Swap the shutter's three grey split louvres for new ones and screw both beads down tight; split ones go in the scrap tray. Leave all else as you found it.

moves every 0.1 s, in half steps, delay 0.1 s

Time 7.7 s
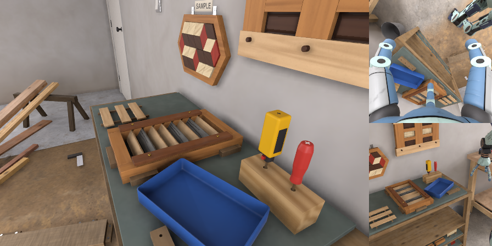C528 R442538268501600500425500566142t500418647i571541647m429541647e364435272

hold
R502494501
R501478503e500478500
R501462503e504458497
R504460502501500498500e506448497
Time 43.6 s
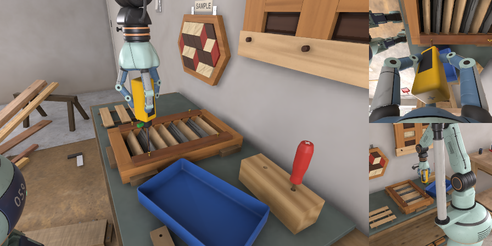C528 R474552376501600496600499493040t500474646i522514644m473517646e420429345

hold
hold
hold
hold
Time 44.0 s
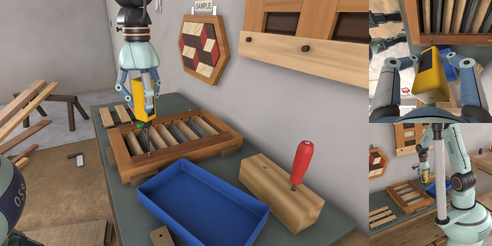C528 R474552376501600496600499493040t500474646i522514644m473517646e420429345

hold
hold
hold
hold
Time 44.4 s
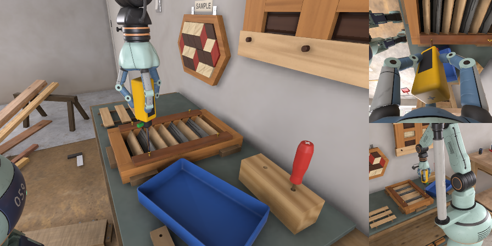C528 R474552376501600496600499493040t500474646i522514644m473517646e420429345

hold
hold
hold
hold
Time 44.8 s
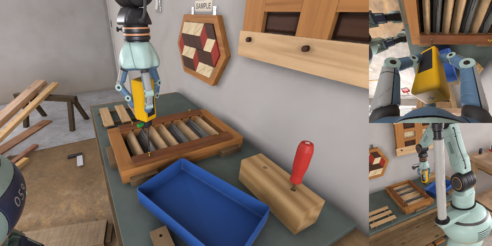C528 R474552376501600496600499493040t500474646i522514644m473517646e420429345

hold
hold
hold
hold
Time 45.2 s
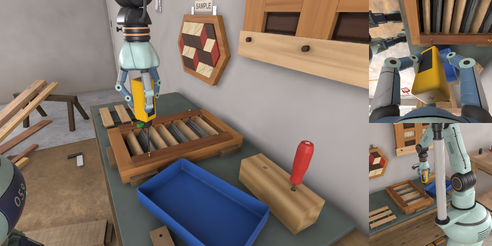C528 R474552376501600496600499493040t500474646i522514644m473517646e420429345

hold
hold
hold
hold
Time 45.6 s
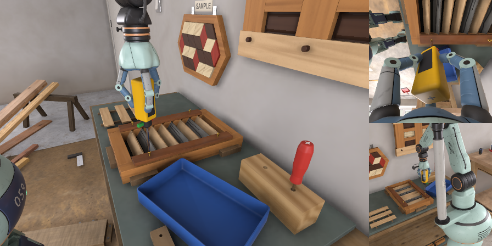C528 R474552376501600496600499493040t500474646i522514644m473517646e420429345

hold
hold
hold
hold
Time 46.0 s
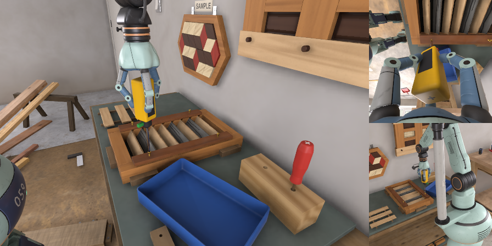C528 R474552376501600496600499493040t500474646i522514644m473517646e420429345

hold
hold
hold
hold
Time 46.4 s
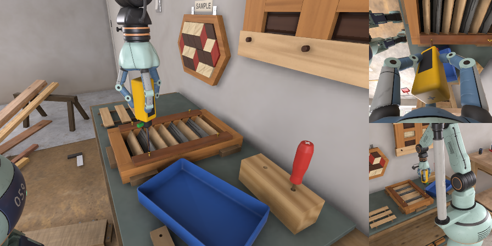C528 R474552376501600496600499493040t500474646i522514644m473517646e420429345

hold
hold
hold
hold
